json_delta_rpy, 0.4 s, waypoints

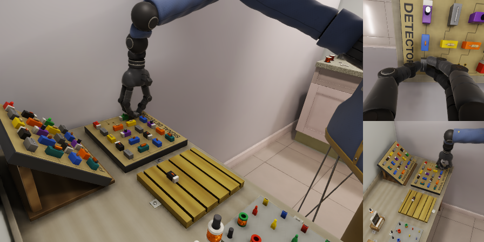R 892 -191 830, 3 3 -100, 69 72 5, 9, tips 0 -16 175, 15 16 177, -15 16 177. Base. Camera 667 664 1261, 4 -88 -47, -99 -8 7

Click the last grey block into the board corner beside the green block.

{"arm": {"position": {"x": 0.5, "y": 0.6, "z": 2.9}, "rotation": {"roll": -0.1, "pitch": -0.1, "yaw": 0.0}, "grip": 0.08, "thumb": {"thumb_x": 0.0, "thumb_y": -2.6, "thumb_z": 0.4}, "index": {"index_x": 0.0, "index_y": 2.4, "index_z": 0.4}, "middle": {"middle_x": 0.0, "middle_y": 2.4, "middle_z": 0.4}}, "base": {"forward": 0.1, "left": 0.0, "turn_left": 0.0}}
